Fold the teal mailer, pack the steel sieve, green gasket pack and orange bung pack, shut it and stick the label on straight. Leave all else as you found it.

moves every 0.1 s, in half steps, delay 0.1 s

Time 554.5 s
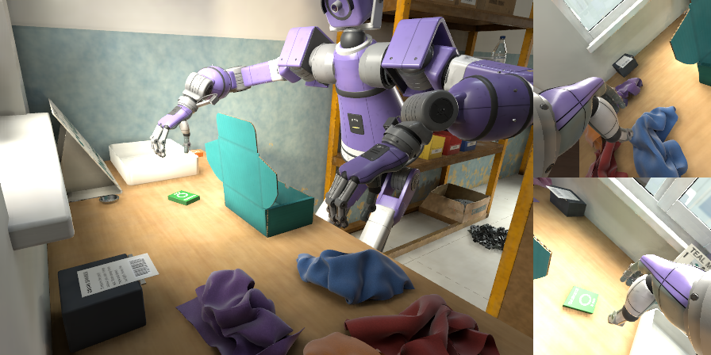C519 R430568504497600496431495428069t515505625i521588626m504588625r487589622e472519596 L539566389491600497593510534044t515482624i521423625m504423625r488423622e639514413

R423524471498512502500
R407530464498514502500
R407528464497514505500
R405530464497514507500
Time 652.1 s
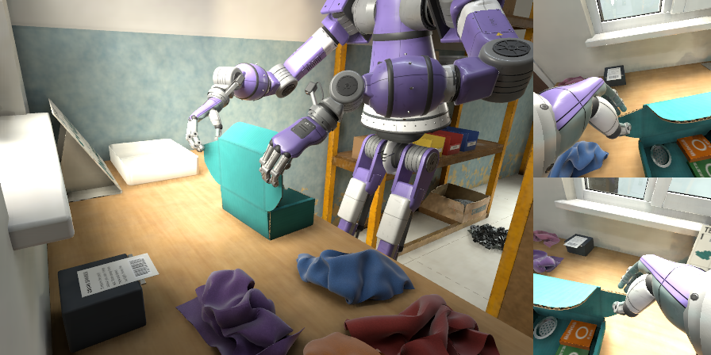C519 R461558479522591464413501451026t515528624i521568625m504568625r488568622e514519571 L505558424470591530570500571024t515472624i521433625m504433625r487433622e611503418

Rt500505499i500497500m500497499 L500504500t500501500i500500501m500501500
Rt499496501i500501501m500499500 Lt500495499i500504499m500502499
R500500500t500501500i500499500r500496500 Lt499504502i500499501m500501501r500502500
Rt501510497i500494498m500497499r500495500 Lt500500501i500504500m500504500r500505500
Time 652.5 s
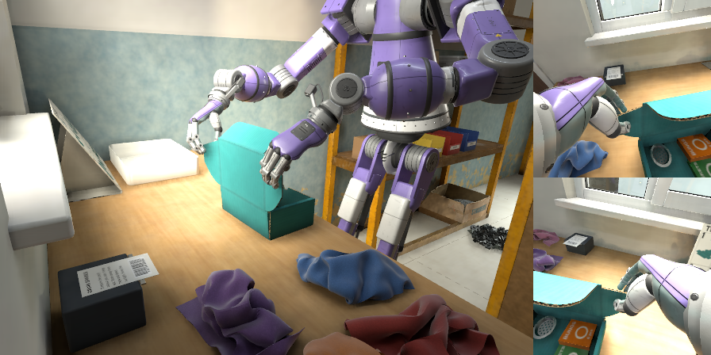C519 R461559479521591464413501451023t515529624i521566625m504566625r488567622e514519571 L505559424470591530570499571018t515468623i521435625m504435625r487433622e611503418

Rt500502501i500496500m500496501 Lt500499501r500505500
Rt500500502m500496501r500495500 Lt500496500i500505500m500505500r500505500
Rt499498502i500499501m500497501r500495500 Lt500496500i500505500m500505500r500505500
Rt500503501i500497501m500495500r500495500 Lt500496500i500505500m500505500r500505500
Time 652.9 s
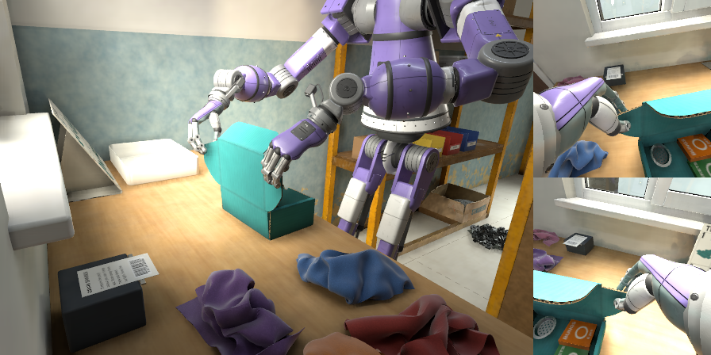C519 R461559479521591464413501451015t515532625i521562625m504562626r488560622e514519571 L505559424470591530570499571011t515466624i521440625m504440625r487440622e611503418

Rt500505500i500496500m500494500r500494500 Lt500496500i500505500m500505500r500505500
Rt500505500i500495500m500494500r500494500 Lt500496500i500505500m500505500r500505500
Rt500501500i500494500m500494500r500500499 Lt500496500i500505500m500505500r500506500
Rt500500499i500495500m500494500 Lt500496500i500505500m500505500r500501500
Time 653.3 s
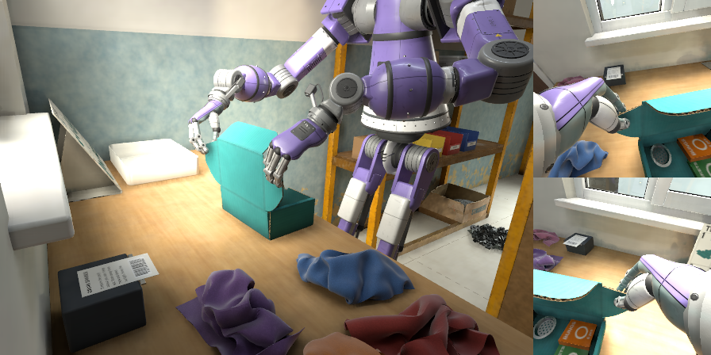C519 R461559479521591464413501451007t515535625i521557626m504555626r487557622e514519571 L505559424470591530570499571002t515463625i521446626m504446626r487445622e611503418

Ri500494500 Lt501490497i500505498m500502499r501503499
Rt501511497i500496498m501498498r500499500 Lt502479491i499510495m500504497r501505498
Rt502523492i500490495m501495496r500498499 Lt504470485i499514492m501507495
Rt504532486i499487492m501492495r500497499
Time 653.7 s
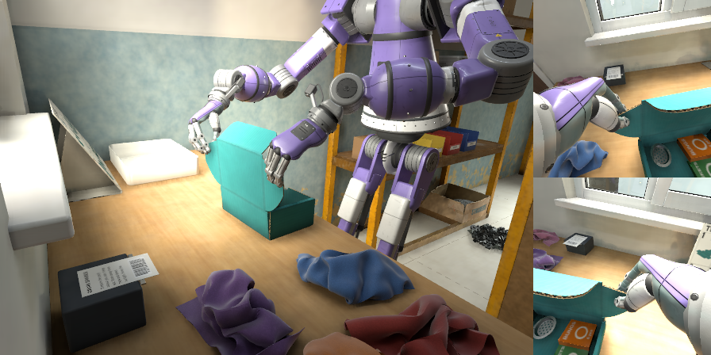C519 R461559479521591464413501451000t515538624i521551624m504554625r487558621e514519571 L505559424471591530571499571000t516460624i522447625m504447625r487447622e611503418

Ri499486493m500490495r501496498 Lt503472486i498517492m501509495r501505498
Rm500489494
Rt503526488i499485493 Lm500509496
Li499518492
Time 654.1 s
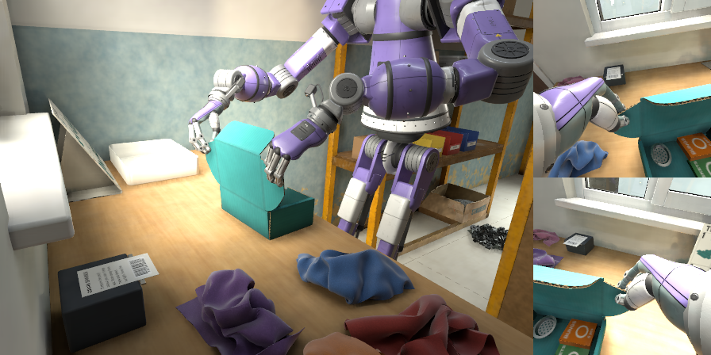C519 R461559479521591464413501451000t516539624i524551624m502553625r488556620e514519571 L505559424470591530571500571000t516459624i520447625m504447625r488448622e611503418

Rm502490495r500499500
R500500502500502500500 L500500500500498500500
R505500503500514500500 L502500502500486500500
R509500507500526500500e516512510 L505500503500474500500
R511500508498532498500t503527487r500497499 L505500505500468500500
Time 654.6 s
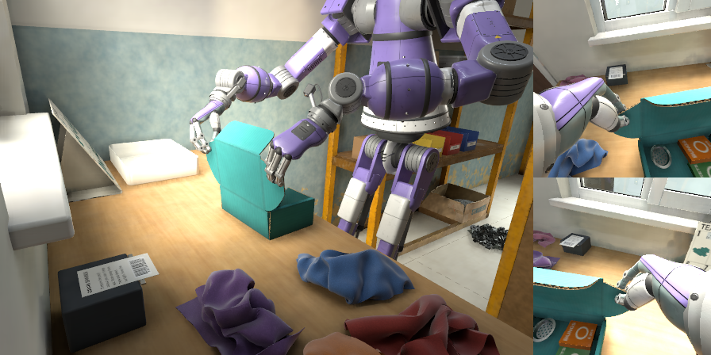C519 R462559480518591462409501459000t516539624i524551624m503553625r488556621e515520572 L505559425468591527564500577000t516460624i521448625m504448625r488447622e611505420

R511500508498532498500 L505500505500466502500
R511502508500530498500 L507502505502468502500
R511500508500532498500 L507500505502468500500
R511500508498532498500 L507502505504468499500
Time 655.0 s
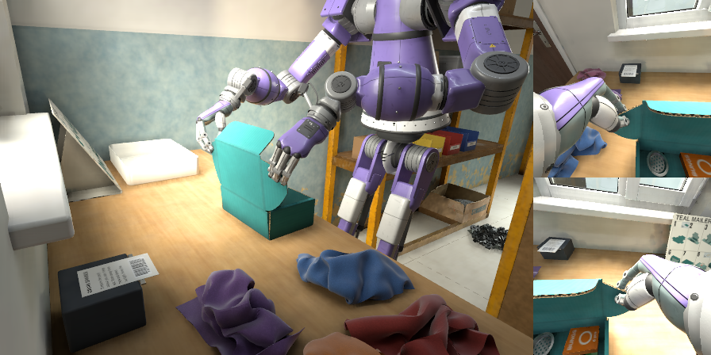C519 R464559481510590458402502482000t516539624i524551624m503553625r488555621e521525572 L506559426462590520544499590000t516461624i521449625m504448625r488446622e610510423

R509500509498532498500 L507502507504466501500i498515493e488516514
R509502507497532496500 L509502509504466501500
R509502505497530494500 L509502509504470501500
R507502503497520496500 L505502505504482501500i494511494
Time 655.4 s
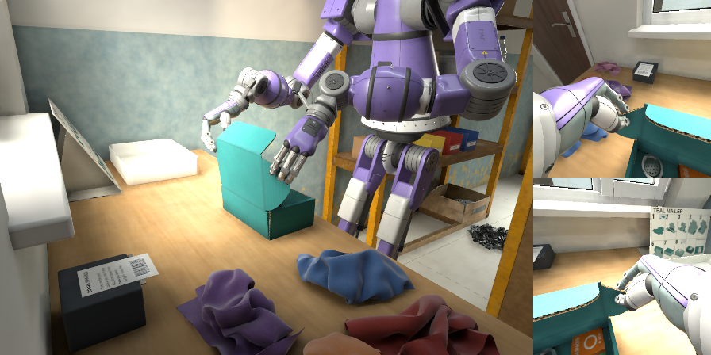C519 R466559482502589454400504504000t515538624i524549624m503553625r488557621e526529569 L508558427457589513522497597000t516462624i526452624m504448625r488446622e608514427

L502502502502492502500
hold
hold
R511504506497510494500 L505504505506494501500
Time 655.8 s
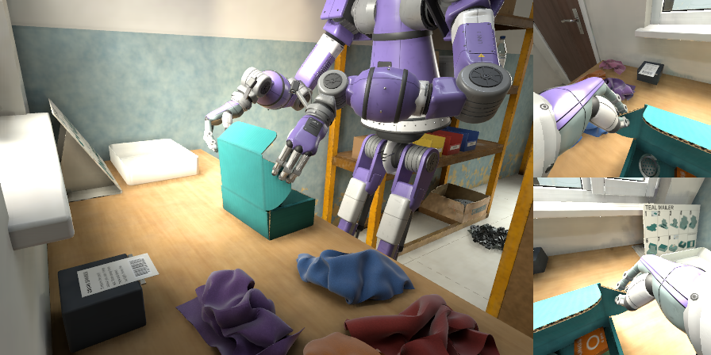C519 R466559482500589454400504508000t515538624i524549624m503553625r488557621e527529568 L508558428456589512519496598000t515462624i522450624m504448625r488446622e607514427

R524504512493518491500 L510506513511490504500
R528504512488522490500 L511506517513486508500t505469485
R526504508488522488500t505529487i496487493m501489494 L507504517515486508500
R522504501488522488500 L501504518517486507500
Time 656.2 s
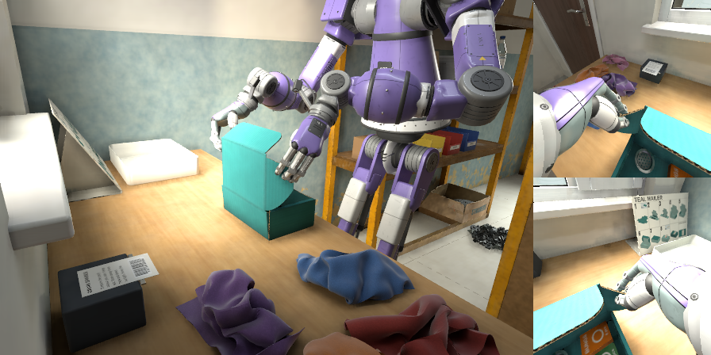C519 R471559485499585448403512521000t515538624i523549624m503553625r488556621e532533569 L510559431451586515511489599000t515462624i522450624m504448625r488446622e609517429

R522502497488522486500 L498504516517484507500
R521502495488522486500i499488494 L497502519517484507500
R521504495486522486500e521510489 L497502519520484509500
R521504491484520486500t506529486i501489494 L495502519520484511500
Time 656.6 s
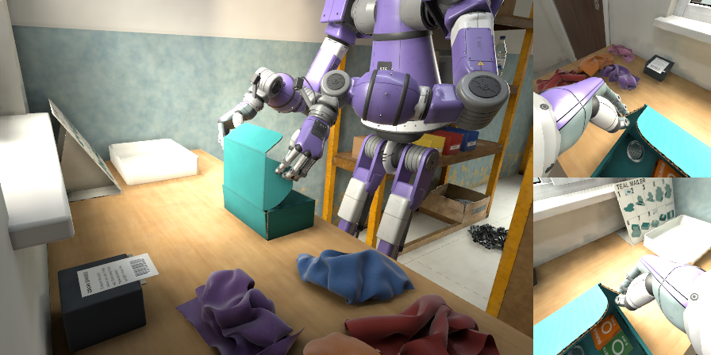C519 R476559484498581441410524536000t514538624i517550624m502552624r488554620e537535566 L510559434445581519500477597000t515462624i522449624m504448624r488449621e609519431

R519504489482520487500i503489495 L493502521520484511500t506469485i497514494r500502499
R520504487480520487500e519506493 L489502522520486513500e500510512
R520504487480520487500i501486494m502490495e509502503 L487502520521488515500
R516502487486512490500e502502502 L491504518
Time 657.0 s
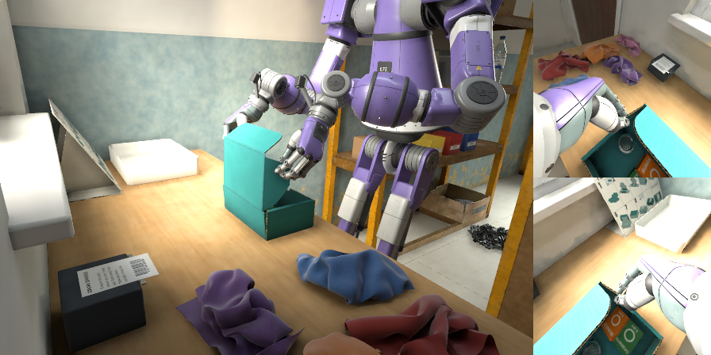C519 R478559483493573432419535546000t517538624i522552624m503554624r488553620e541537566 L508559436436574521490465593000t516462624i518447625m504446625r488449621e610521434

Rt502529486i498484492 L492504515509500505500
R508500485i495483491m502488495 Lt504469485i501517492m501511495r500501500
R506500485493494497500t500528487
Ri502487495m503486494
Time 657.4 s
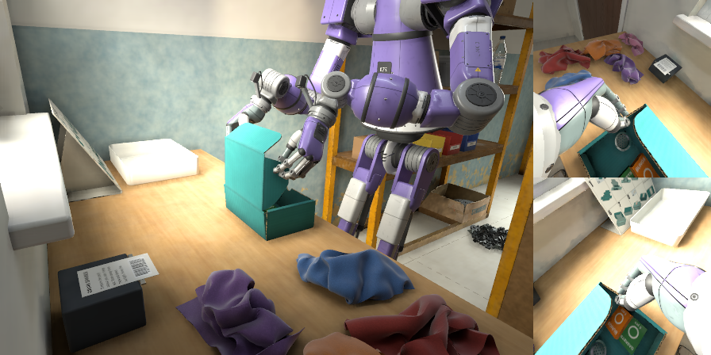C519 R479559483492573432420537548001t515539624i518553624m503555625r488553620e541537565 L509560436435573520488464593000t519462624i527448625m504446625r488448621e610522434

hold
hold
Rt502527488i500482492m499486493r500499500 Lt500469485i491517492r500503499
hold
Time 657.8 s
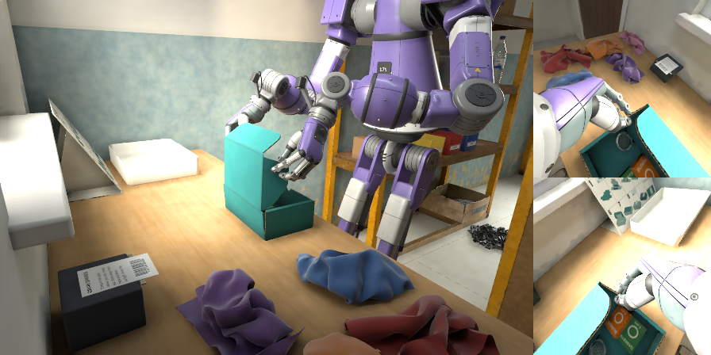C519 R478559483492572431421537548001t516539624i519554625m506556626r488553620e541537566 L509560436435573520488464592000t519462624i527448625m504446625r487448621e610522434

R510502486496502499500 L492498515503500506500
R513504490498512500500i503486495m501485493e508502489 L494500515501492504500
R515506490498520500500i503485494r500499500e502500490 L494500515501486504500
R513506490498524500500e494498489 L494500515499484504500
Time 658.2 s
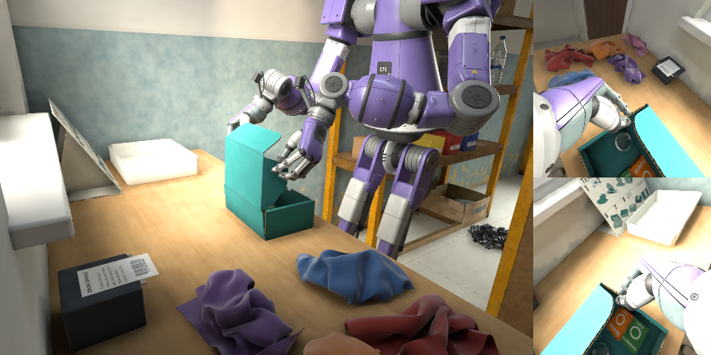C519 R479559483483572433425535556001t514539624i518553625m502555626r488553620e542537564 L508560437433573514481465592000t519462624i525448625m504446625r487448621e608524437

R511506490498524500500i502484493e490496487 L494500515499482504500t500469485i494519491r501504498
R509504493500524502500e488494486 L494500513499482504500
R507504493500516502500i499484492r500498499e490496489 L496500511499488504500
Ri495484492 L497502507500496502500i497517491
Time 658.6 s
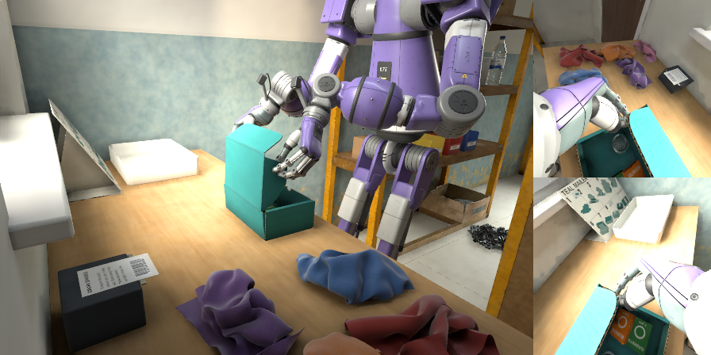C519 R480560483470572438435532569000t516538624i526550624m502554626r488553620e540536562 L508560438431572502469468590000t517461624i522448625m504446625r487448621e605526441

hold
R503500493498498498500
Ri499486493m503486492r501497499 L495500505
hold
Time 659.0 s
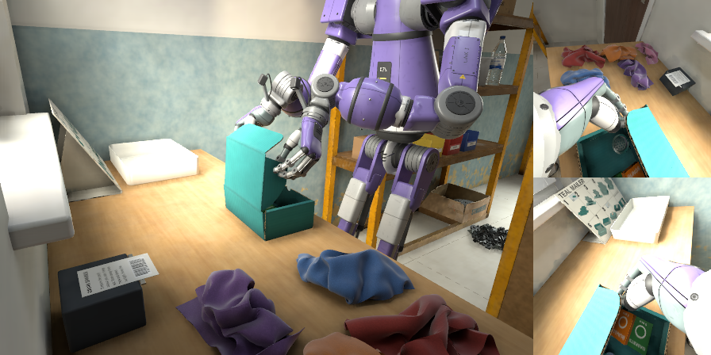C519 R480559482469572438436532569000t514538624i518551624m502554626r488553620e540536561 L508560438431573501468468589000t516461624i522448625m504446625r487448621e604526441

R508506499496498501500i502488494 L501504508501502506500
R517512504493498507500i503488495m501488493 L510510511496502513500
R523518507490500512500 L514514514494504515500
R525520506490498514500i499486494m500488494 L517518516494504515500
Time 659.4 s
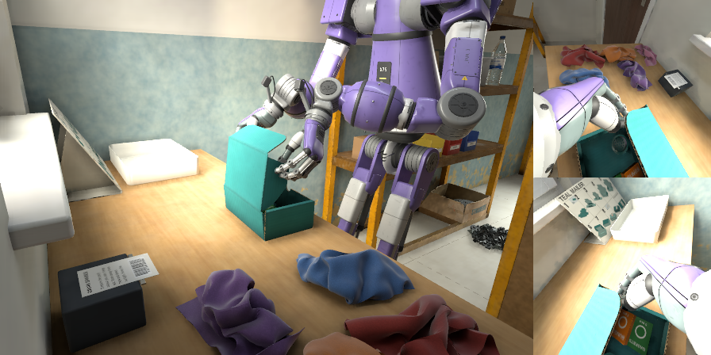C519 R482561484465568435434531569000t515539624i521551624m505554625r488553621e543538565 L510561439427568499470470591000t516461624i522448625m504446625r487447621e608528442

R523522507490496514500 L516520514495504517500
R526524508490496512500 L514520514495506517500
R526526508489494510500t505527487i502488494r500496498 L514522514494506515500i498516493m501512494e539514516
R526526508490492512500 L514522514494508515500e542516522
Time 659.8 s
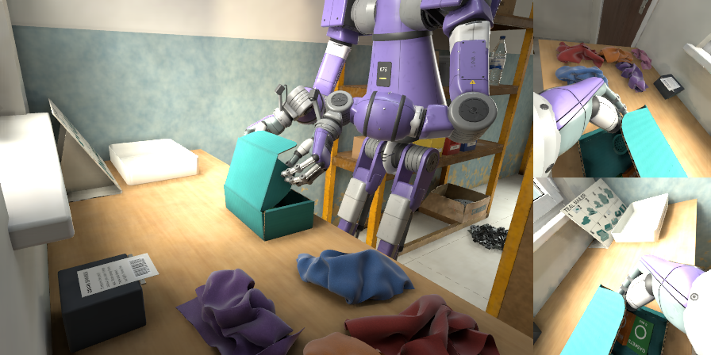C519 R487564486458558430430529566000t513538624i518551624m504554626r488553621e549539572 L514564441420559496475472593000t515461624i521448625m505446625r487447622e617530444

R519522505493494507500 L510518513498506510500
R512514500 L503510510501504506500i502514494m499511494
R506508497500496498500
R503506495
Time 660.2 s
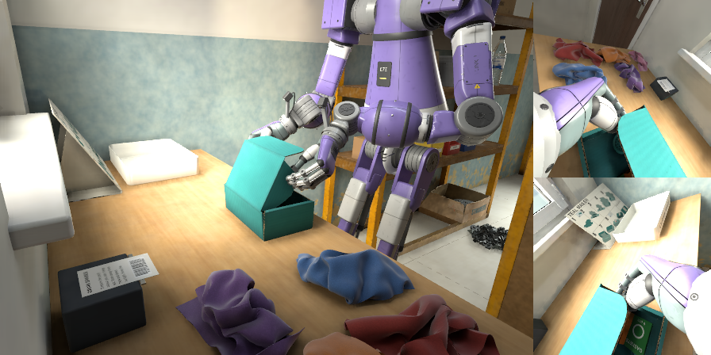C519 R489566487457554428428527564000t514538624i521551624m504554626r488553620e552539576 L516566442416555496478474594000t514461624i518448625m504446625r487447622e620532447

hold
Lm501513494r501504498
R508510499496494501500t506527488i499487494 L501510506502508502500e512502502
R514520502493488505500 L507518507497514509500e532506511
R517526504493486509500 L511524508496516513500m502513493r500502499e543508518
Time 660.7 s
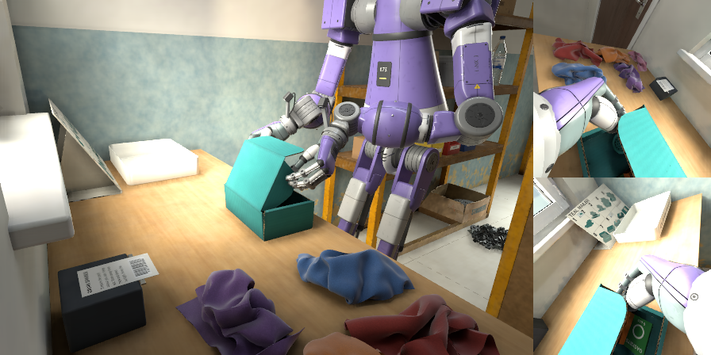C519 R489567488457552426426526562000t515538624i520551624m504554626r488553620e552539578 L516567443415553497480475595000t514461624i518448625m503446626r488448621e624533448

R519526503493486509500 L512526510496516513500e542508522
R517526504493484509500 L509526509496516511500e538506521
R517526504495484509500 L508524511495516509500e533504517
R514526502495484509500i500488495m500487493e517498520 L508524511495516509500e526502514
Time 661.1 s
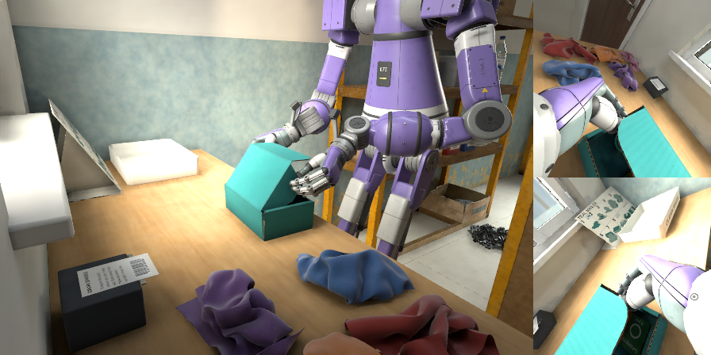C519 R492570489458544421419521555001t514538624i520552624m504555626r488552620e554538584 L519571443411545501491480598000t513462624i518448625m503445626r487447621e631534453

R514526500495484509500e522500515 L506524511495516509500e522502513
R512522498e514500512 L503520510499514504500e515502508
R508514497500490498500e503500508 L501514508
Rt505529487m503486492e497498507
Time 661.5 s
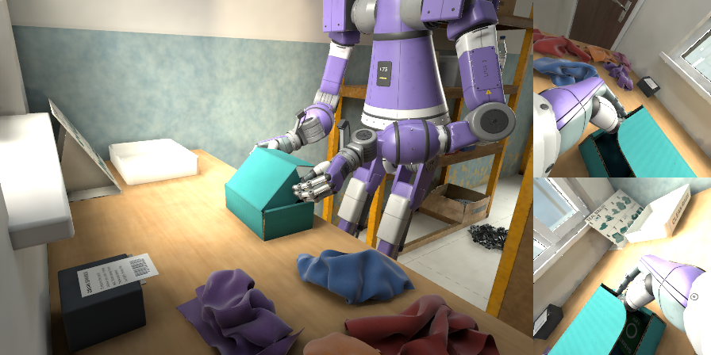C519 R494573490459540418415516550002t515537624i521552624m502554626r488550619e559539586 L520573444409540504498485599001t513462624i518447625m504445626r487448621e634535456

Lt507468485m501514492r500501500
R505508493499494496500
R503506495
R501502496500496498500i498486494e504500501 L499506504e506500499
